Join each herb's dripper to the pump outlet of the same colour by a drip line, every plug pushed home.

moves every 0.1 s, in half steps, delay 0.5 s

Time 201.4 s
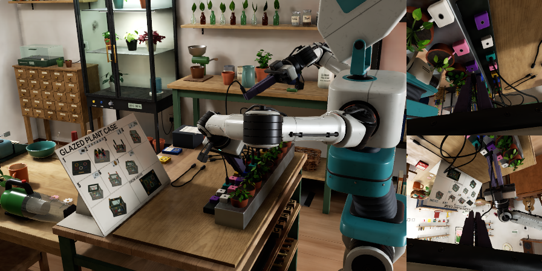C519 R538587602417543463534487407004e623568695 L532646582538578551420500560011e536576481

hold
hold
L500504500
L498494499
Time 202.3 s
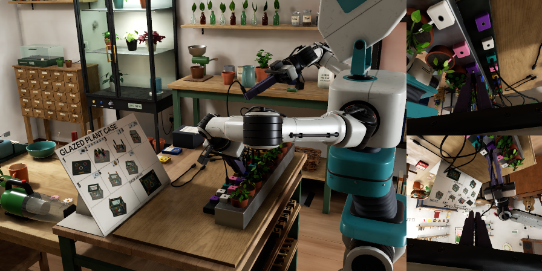C519 R538588602417543463534487407004e623568695 L532647582538578550420500560011e536576481

L500512500
hold
L500508500
hold
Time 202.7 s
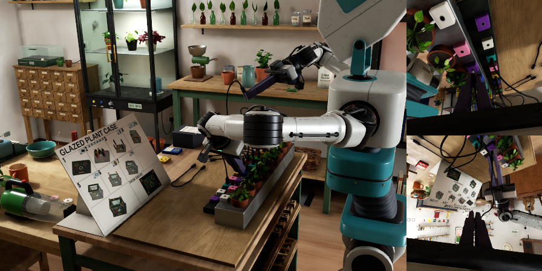C519 R538587602417543463534487407004e623568695 L532647581537578550420500560011e536576481

hold
L500514500
L500522500
L499522502
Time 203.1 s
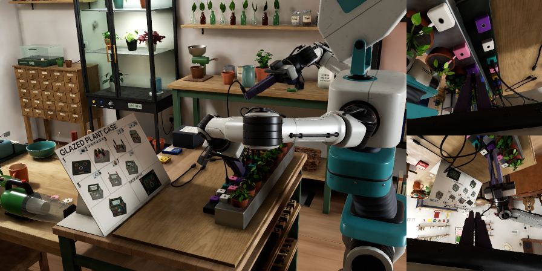C519 R538587602417543463534487407004e623568695 L532648581538578550420500560011e536576481

L499524502
L499526502
L499526502
hold
hold
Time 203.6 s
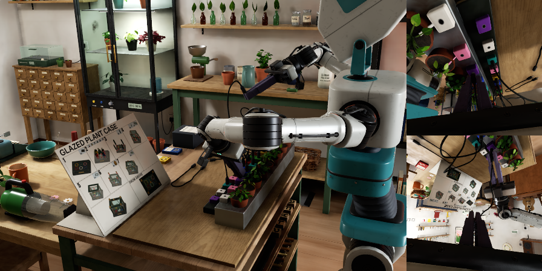C519 R538587602417543463534487407004e623568695 L532649581538577551420500560011e536577481

L497514501
L497508501
L497506501
hold
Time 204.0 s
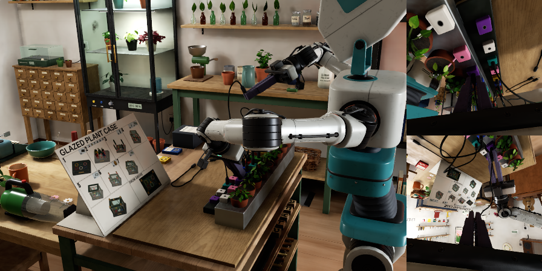C519 R539587602417543463535487407004e623568695 L532650581538577551420500560011e535577481

hold
hold
L497502501
L497498501500500500510
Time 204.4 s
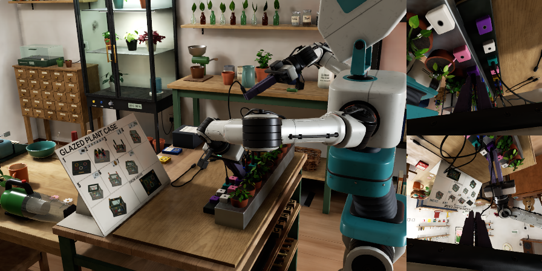C519 R538587602417543463534487407004e623568695 L532650581538578550420500560011e536577481

L497498501500500500506
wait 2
L498498499
L497494496
L495488493
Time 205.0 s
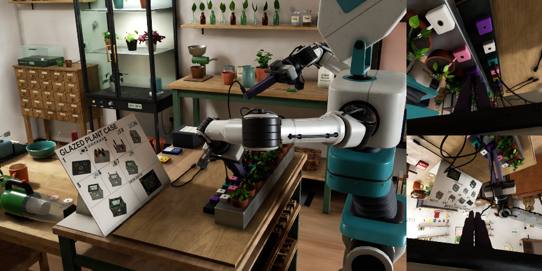C519 R538587602417543463534487407003e623568695 L532650581538578550420500560011e535577481

L491478484
R499502502 L484464478500500500515
R494508499497502501500 L478450473
R488516498496504503500 L473438470496498498500
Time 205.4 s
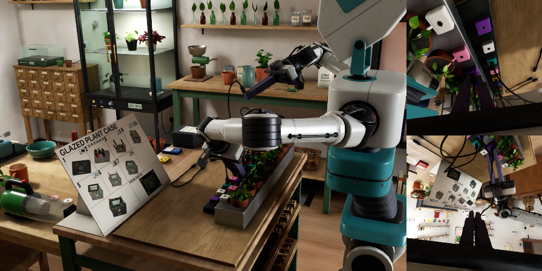C519 R538587602417543463534487407003e623568695 L532649581538578550420500560017e536577481

R477528497494506503500 L471428478489494494500e505464507
R466540496491510504500 L469422490481490492500
R453554495487514507500 L466424509473486488500
R445566493485516508500 L464430526467480485500
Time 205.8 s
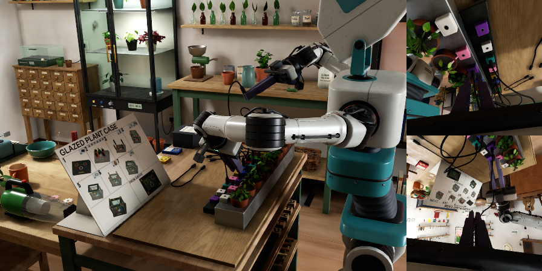C519 R538588602417542463534486407003e622569695 L528641577538578550420500560017e538575477

R442570494484516509500 L459436544463478485500
R445566493484514509500 L457444556462478487500
R453556495486512509500 L461454561467480489500
R463546496490510506500 L470464557474484493500
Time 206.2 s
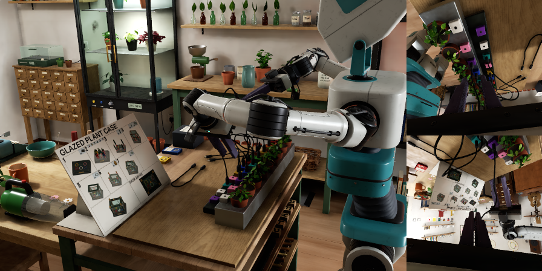C519 R530597601413537467528481406003e615577693 L521624574539582543416513553032e537566484

R475532496494506503500 L484476548484488496500
R484520496496504503500 L493488539492494498500
R492508498 L498496526
L501500516
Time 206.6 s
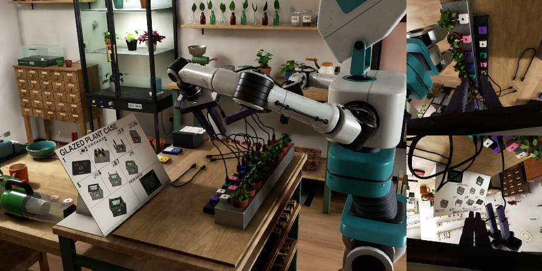C519 R518611600408528473519471406003e606595688 L512611586542587526411533532032e533557511

hold
hold
hold
L503504508
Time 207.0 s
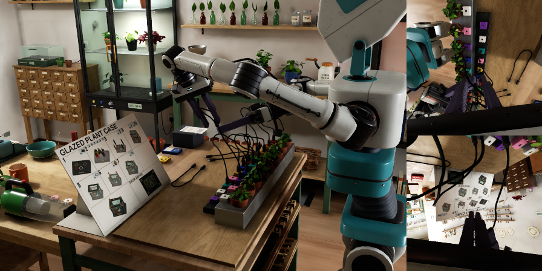C519 R514617599406525476516468407003e604601686 L510608594543588520411538524032e533557526

L507506517
L511508526
L511508531501498498500
L508506527
L504504518
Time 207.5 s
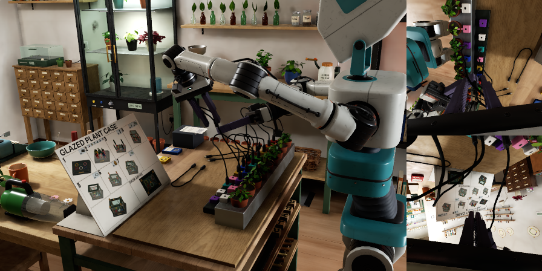C519 R514616599406525475516468407003e604601686 L510608595543588521411538524032e533557527

L503502508
hold
hold
L500498500500500500468
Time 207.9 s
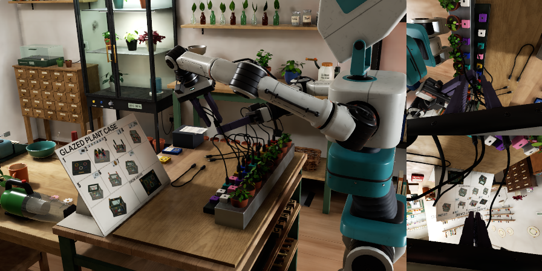C519 R514616599406525476516468407003e604601686 L513610601543588521411538524032e533558531

hold
L500500500
hold
hold
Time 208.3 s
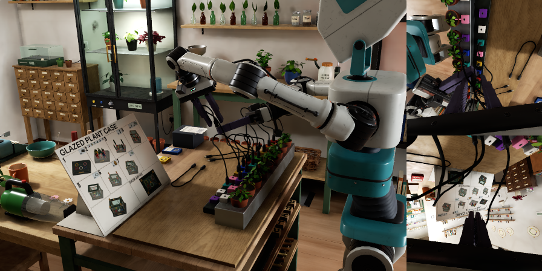C519 R514616599406525475516468407003e604601686 L513610603543587521411538524032e533558531

hold
hold
hold
hold
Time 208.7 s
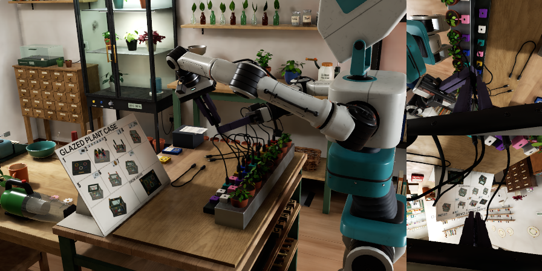C519 R514616599406525475516468407003e604601686 L513610603544587521411539524011e533558532

hold
hold
hold
R500500500499500502521
hold
R500500500500500500500
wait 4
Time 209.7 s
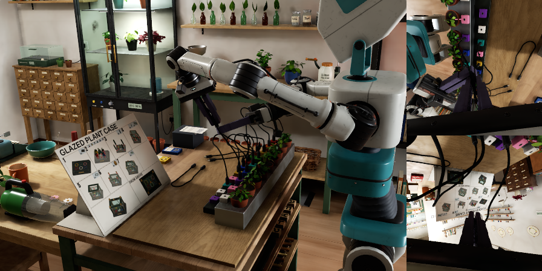C519 R514617599406525475516468407003e604602686 L513610603543587521411539524011e533558532

R504500502 L500498500
R508498502 L499496502
R516496504 L497494501
R525492509500500500497 L496490500
R529492518496502498500 L489492490502502501500
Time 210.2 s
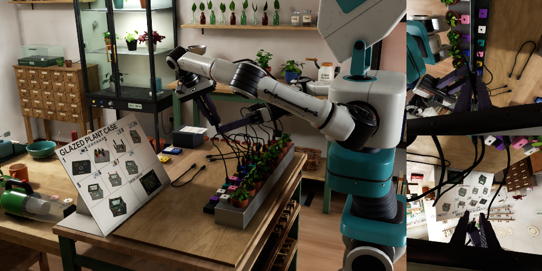C519 R514616599406525475516468407024e604601686 L513610603544587521411539524011e533558532

R529492527492504494500 L482496475503502504500
R524494540484508487500 L471502453506504506500
R517496554473512479500 L460508434511506508500
R509500564461518471500 L458518421514508512500
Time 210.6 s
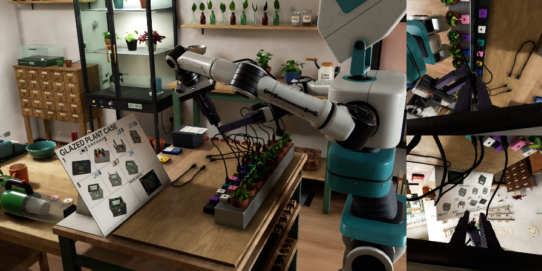C519 R517616600406525475516468407024e606601688 L512609603544587521411539524011e533558532

R507502569453524464500 L461530416515510515500e500500410
R506502571450528462500 L466540419515510515500e506508408
R506502571452530463500 L474548425513510514500
R502506569453532464500 L482562436512510515500
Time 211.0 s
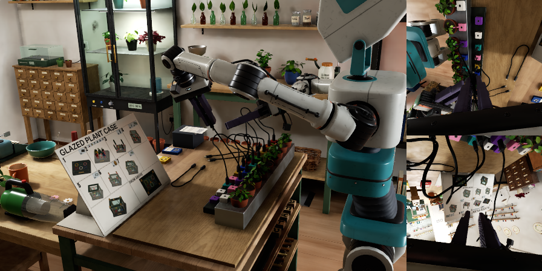C519 R523614609408531477507455411021e614599693 L506609593541588525410533529011e532558523

R499510567454536462500 L492572451512510515500
R490518565456540463500 L503582468513508514500
R483524561458542464500e496492500 L511590483511508513500
R478530559460544465500e483492493 L518592491510506512500
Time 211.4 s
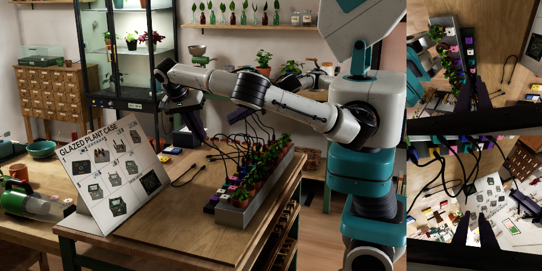C519 R524614625414548481474428435021e624595699 L499618575533589532410520539011e532560503

R475530559463546467500 L522586496507504508500
R475530559465548468500 L528572499504502505500
R475532559467550469500 L530554502
R475532559470552471500 L530534507
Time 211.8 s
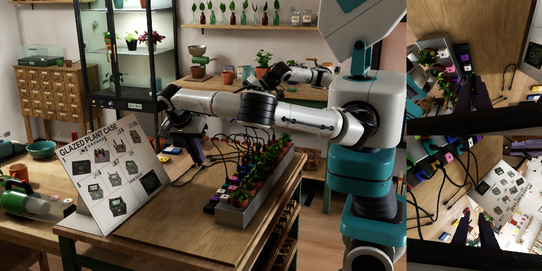C519 R522618639425565485439424475021e626593700 L499636567526588539411506546011e534568488

R477530560472554472500 L529518509
R478530559475556471500 L523508508
R476530558476558472500 L515504506
R475534552480560474500 L508502502
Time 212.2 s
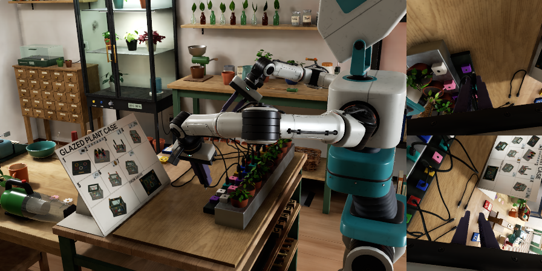C519 R517625652439578489422442522021e620593697 L505652567523588542412500548011e536574482

R475540543482560475500
R474550532485558476500e450492458
R472562524489554478500
R470570518492542485500
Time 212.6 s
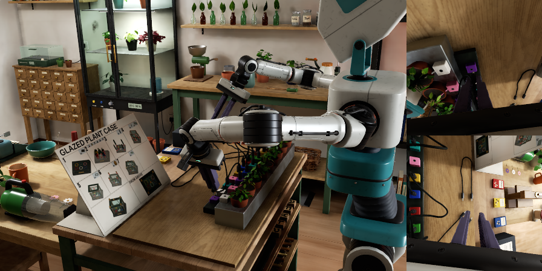C519 R512632666455589495430468564021e611593692 L510655569523588542412500548011e536575481

R470578514497528489500
R474574511498516495500
R480562508
R488544505
